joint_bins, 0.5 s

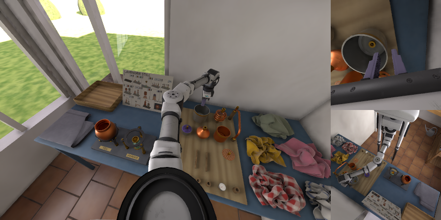R joints -2 86 90 51 -88 -89 56, 859 -264 129, -3 1 -100, 97 -25 -3, 26. Torso joints 673. Base. Camera 249 2 704, 68 2 -74, 3 -100 0

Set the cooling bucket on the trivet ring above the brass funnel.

130 121 137 123 127 140 130 61 128 128 128 128
